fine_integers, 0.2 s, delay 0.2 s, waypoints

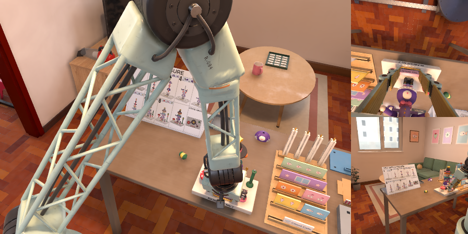R 488 -387 71, 41 -3 -91, 0 100 -3, 69. Camera -125 -415 956, 70 27 -66, 38 -92 3
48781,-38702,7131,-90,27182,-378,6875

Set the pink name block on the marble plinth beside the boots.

48696,-38644,7031,-69,27159,-329,6314
